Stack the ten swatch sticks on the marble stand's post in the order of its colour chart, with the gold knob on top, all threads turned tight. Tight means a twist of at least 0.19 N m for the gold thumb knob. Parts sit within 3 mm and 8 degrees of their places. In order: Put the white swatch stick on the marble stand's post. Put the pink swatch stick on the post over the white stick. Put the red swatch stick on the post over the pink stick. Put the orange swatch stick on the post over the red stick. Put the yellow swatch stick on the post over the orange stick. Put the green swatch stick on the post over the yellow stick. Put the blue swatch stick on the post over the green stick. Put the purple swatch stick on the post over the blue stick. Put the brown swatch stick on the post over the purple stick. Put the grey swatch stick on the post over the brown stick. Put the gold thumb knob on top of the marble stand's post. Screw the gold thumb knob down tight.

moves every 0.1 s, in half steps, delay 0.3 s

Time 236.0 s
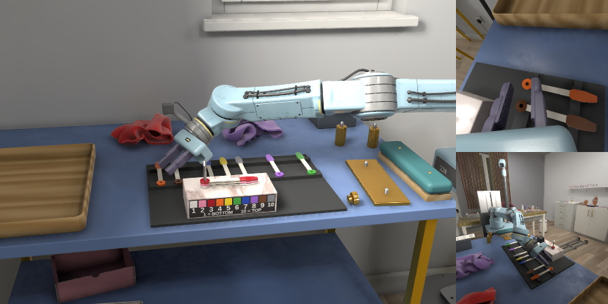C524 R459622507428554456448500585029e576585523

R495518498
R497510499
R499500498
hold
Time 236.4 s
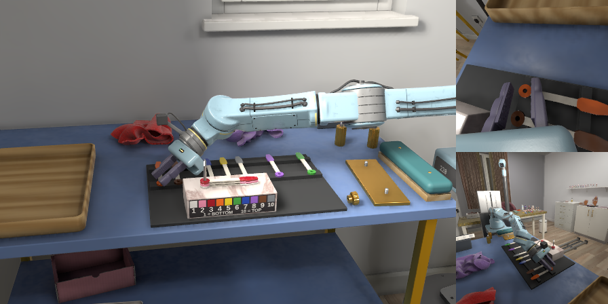C524 R456628506428555457448500585029e574593530

R500500500500500500485
hold
hold
hold
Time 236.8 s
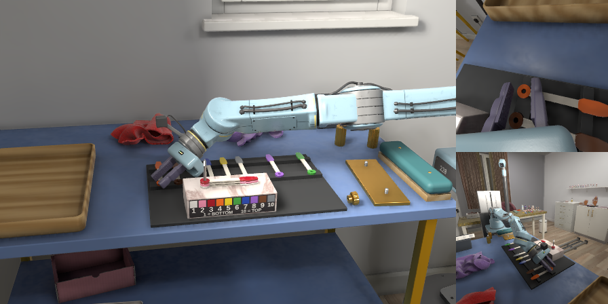C524 R456628505428554457448500585026e573593531

hold
R500500500500500500494
hold
hold
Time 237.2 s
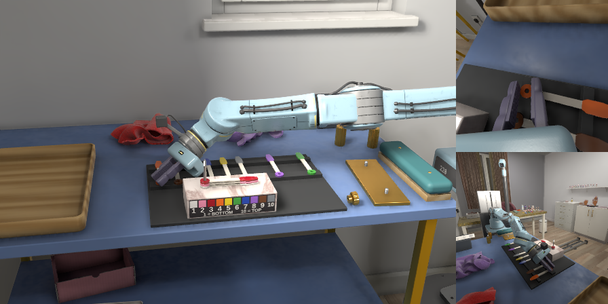C524 R456628505428554457448500585018e573593531

R511492502
R523484504
R535480502
R543484508
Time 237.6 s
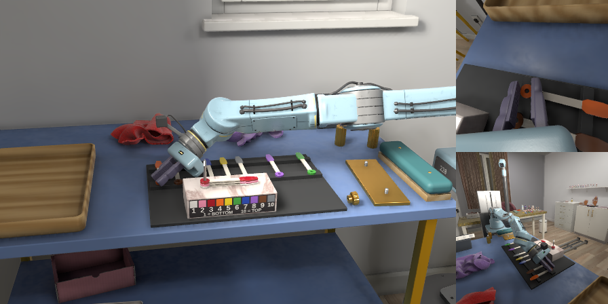C524 R456627506428554457448500585018e574591528

R550484507e532452431
R556486507e532454437
R568494511
R579498513
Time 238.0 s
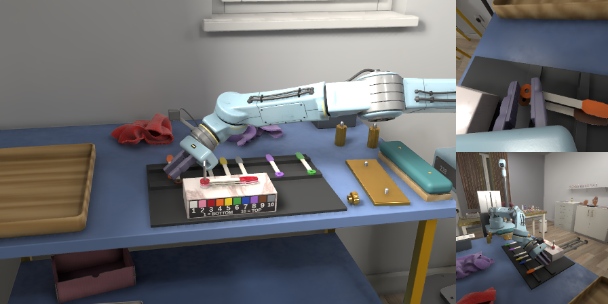C524 R465623507428554456448500585018e580579512

R590500514
R597500515
R604498515
R604500515e546452462
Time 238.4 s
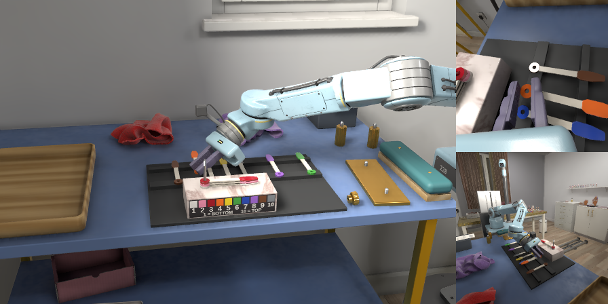C524 R482623510428554457448500585018e588568500

R597506515e540464468
R586514513e530474476
R562520511e518488485
R534524507
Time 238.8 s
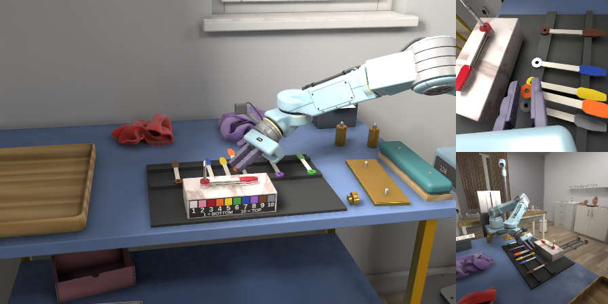C524 R504623513428554457448500585018e598557492

R516520503
R504508501
hold
hold
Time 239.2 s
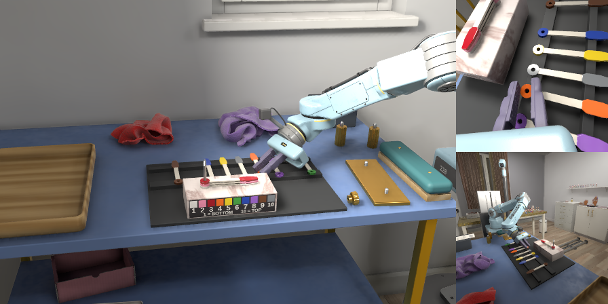C524 R514628515428555457448500585018e600556490

R500500500500502500510
hold
hold
hold
R499500503
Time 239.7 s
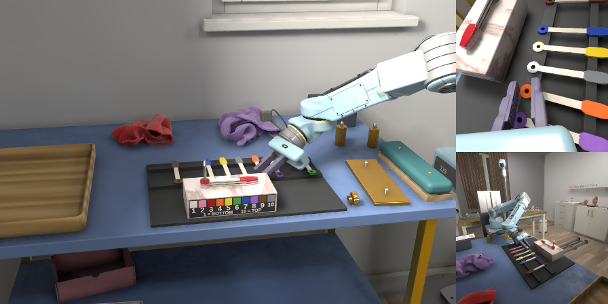C524 R514628515428555457449500586028e600556489

R497498503
R498494505
R499482503500498500500
R500476500501492497500
R500482500505484496500
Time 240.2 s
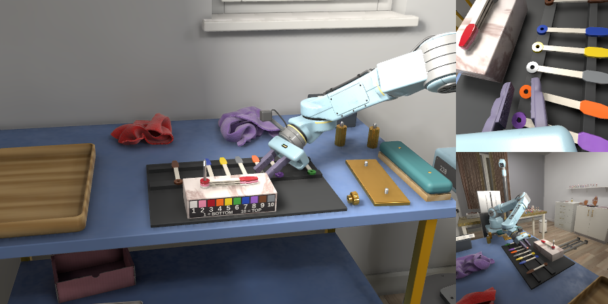C524 R513627515428555457449500586028e600556490

R501492502508476493500
R501494502509472490500
R502494499511470490500
R503496501511470490500
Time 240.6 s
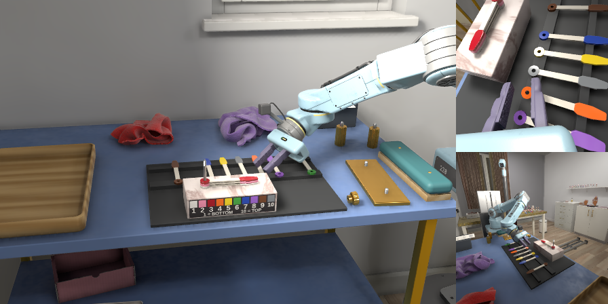C524 R513624515432556454443499582028e600553492

R501496502509470490500
R501494504510470492500
R503496503512470491500
R503496503511470490500
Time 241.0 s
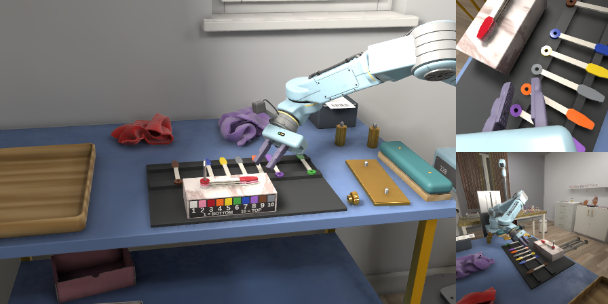C524 R514623516449566444425498566028e595552499

R501496504509474490500
R501496502506482493500
R500498500503488497500
hold
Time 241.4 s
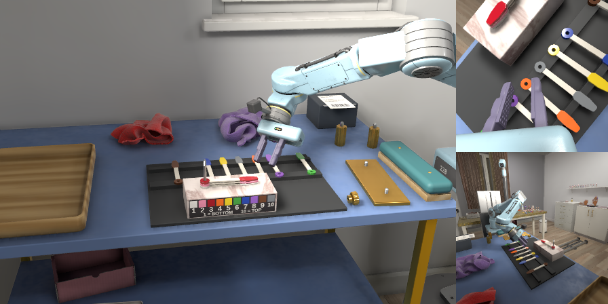C524 R514621516467573441412499547028e592553504

R500500500
R500500500500500500500
hold
R499504498
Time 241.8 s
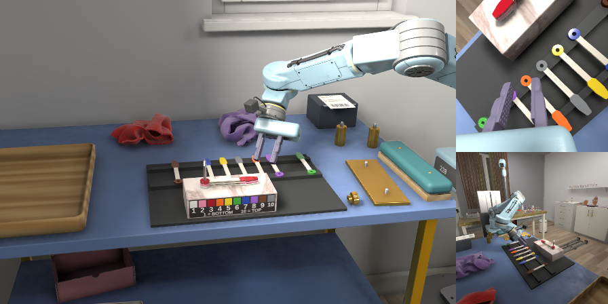C524 R514621516473575440409500541028e591553505

R498514490500502500500e500516487
R496526484500504500500
R495534487500504500500
R497530492
R502518495
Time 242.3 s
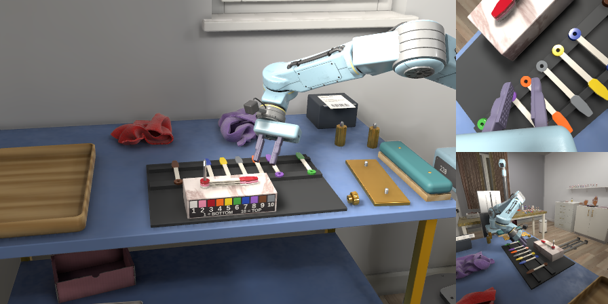C524 R514623515473575440409500541028e591556503

R505508496
hold
hold
R500500500500502500485
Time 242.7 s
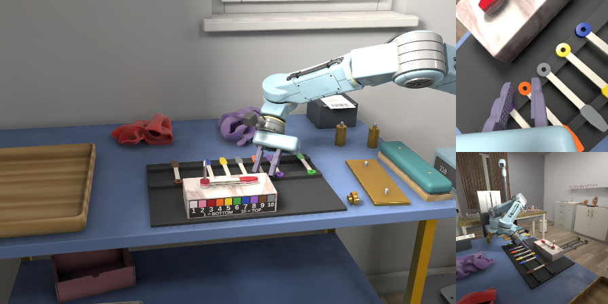C524 R514628513472575440410500543028e591558502

hold
hold
hold
hold
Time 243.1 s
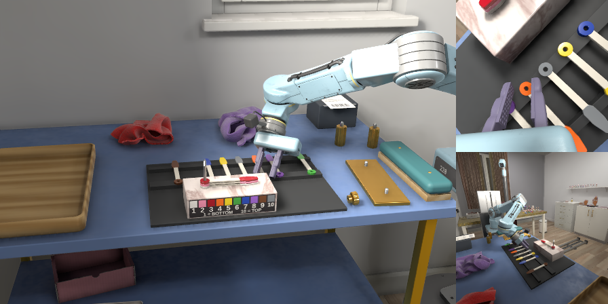C524 R514629513472575441410500543022e591558502

R500500500500500500493
R501500502500500500504
hold
hold
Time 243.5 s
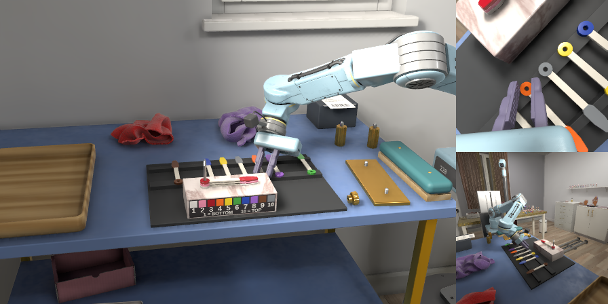C524 R514628513472575441410500543019e591558502

hold
hold
R499482498
R496462495500504500500
R490448489500516500500
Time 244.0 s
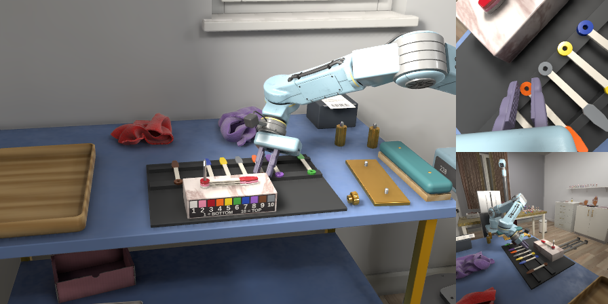C524 R514628514472575441410500543019e591558502

R482444481500528500500
R480440475500534500500
R478438476500536500500
R477444477500536500500e534488464
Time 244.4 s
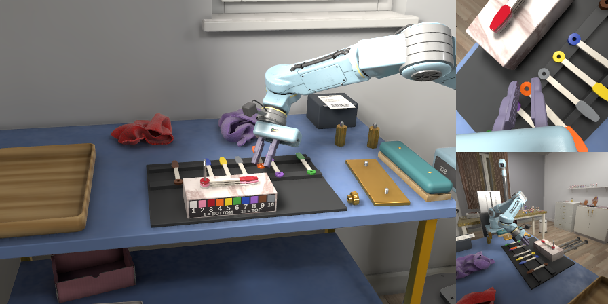C524 R512619511465575444415500553019e595552500

R477450477501536502500
R478460476501536502500
R478466476500536500500
R478478476500536500500
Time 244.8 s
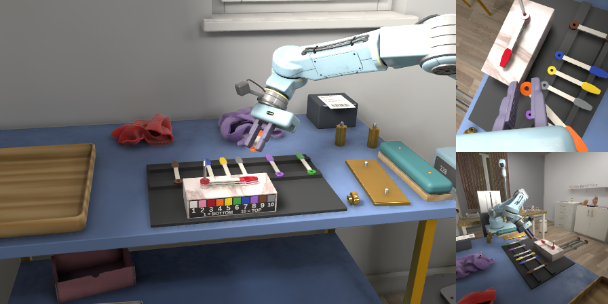C524 R507607506452575456433500574019e602549492

R479488478501536502500
R481496477501536502500
R479500478500536500500
R479500478500536500500
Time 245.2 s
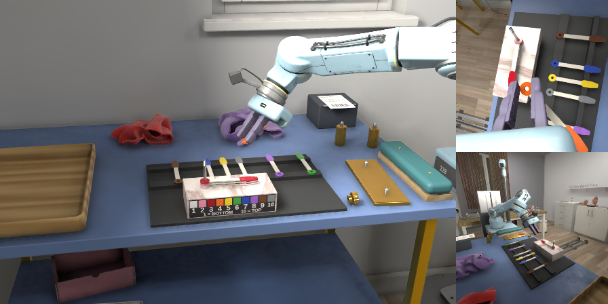C524 R503601501441575470455500589019e607551486

R480500480502536499500e506540475
R481500477502536499500
R481502477500536500500
R481500477498536501500
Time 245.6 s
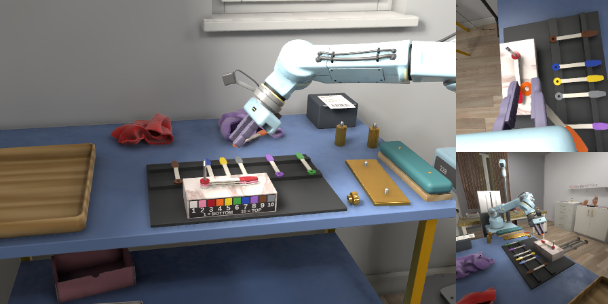C524 R498601496436576488481500598019e609558480

R484500478500536500500
R484500478500536500500
R482500479500536500500
R482500479500536500500
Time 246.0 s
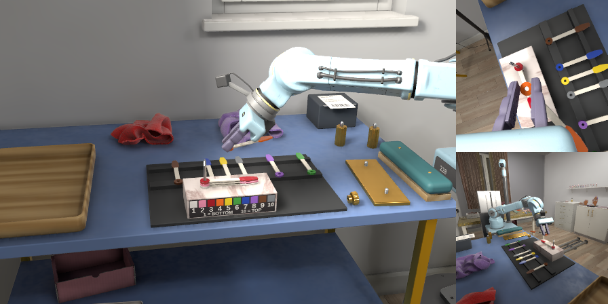C524 R494601491435576505508500600019e608565478

R484502480501534502500
R488500485499526503500
R492500490498516501500
R496500495500508500500
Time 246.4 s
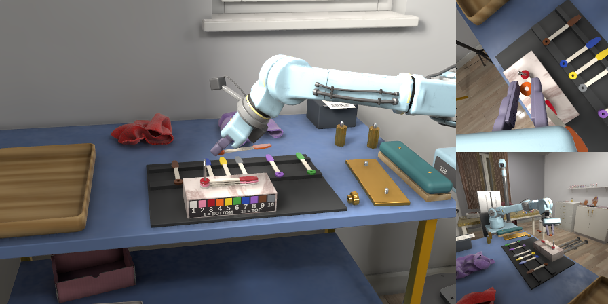C524 R490601487438576522533499594019e603572480

hold
hold
hold
R483498506501502508500
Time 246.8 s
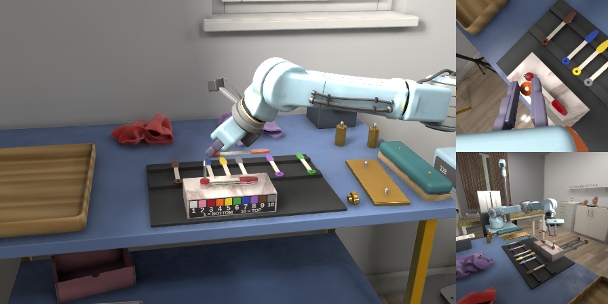C524 R489601485440575527540499591019e600574483

R468498512501504515500
R472504510502504512500
R488506502
R497506499
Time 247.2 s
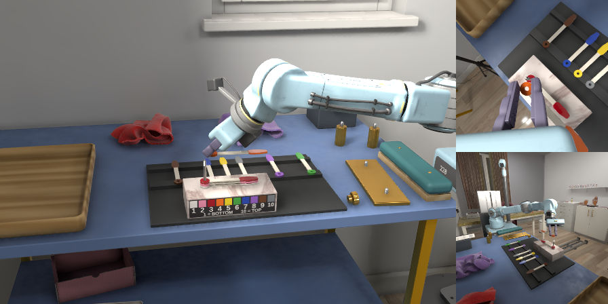C524 R487601486437573528542501591019e599574483

R501510502
R503514501
R502518499
R502528499
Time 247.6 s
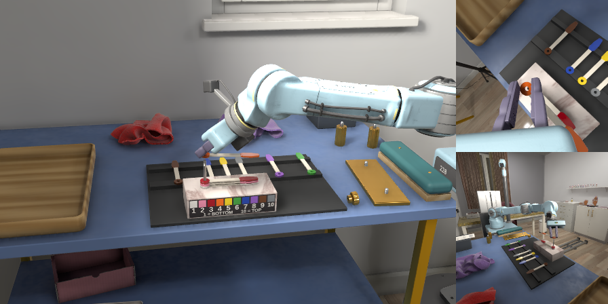C524 R484603487435570529543502590019e597577485

R502540499
R500550500499500496500
R500544500497500492500
R501530502
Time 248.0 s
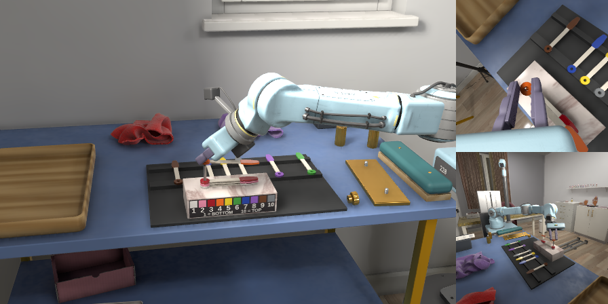C524 R484609487435570529543502590019e598581483

R501514502
hold
R501502502
hold
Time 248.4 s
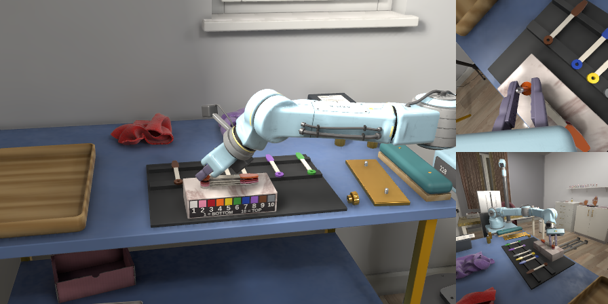C524 R484615487437572528543502590019e597584484

R501500502500500500500
hold
hold
R501500502500500500510
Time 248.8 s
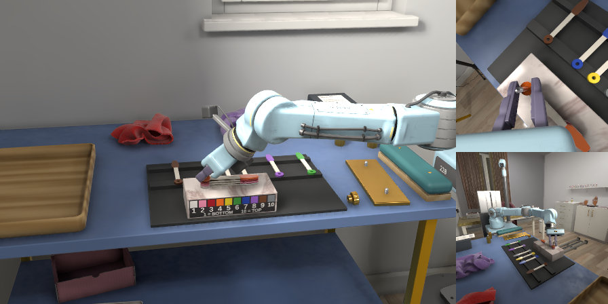C524 R484615487437572528542502591019e597584484

hold
hold
R500500500
hold
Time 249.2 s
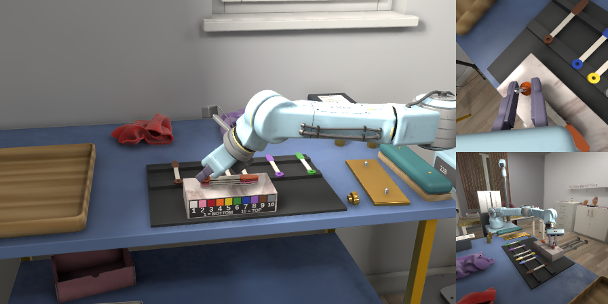C524 R484615487437572528542502591023e597584484

R501498502
R501496504
R503484503500496500500
R506472498500492500500
R510460492500482500500
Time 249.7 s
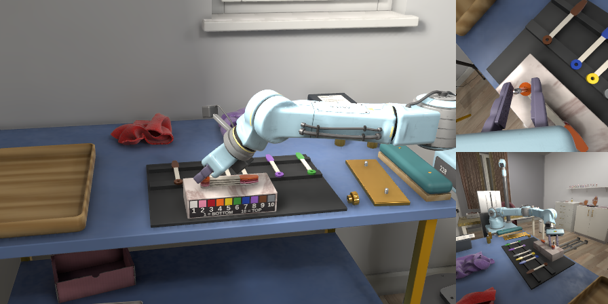C524 R485615488437572528542502591029e598583483

R514458491502472499500
R516458492500468500500
R516460496500466500500
R510474509502464499500e514460497
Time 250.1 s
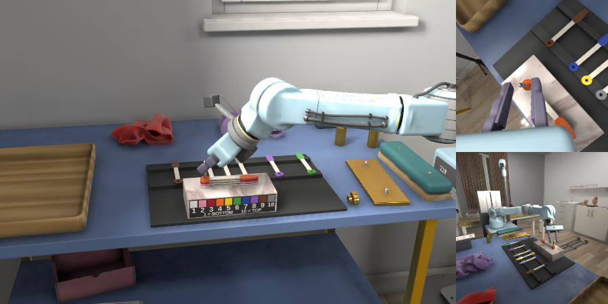C524 R487608487434572520530502595029e602577480

R505490524501464497500
R501500532499464498500
R502500533500464500500
R504500533502464499500
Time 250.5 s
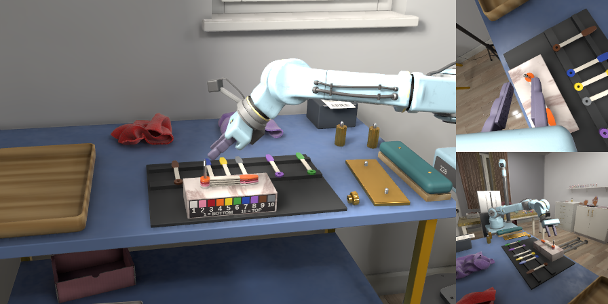C524 R489602488431573502504501600029e605567479

R504500533502462499500
R504500535502462499500
R503504533502464499500
R505508530501464497500
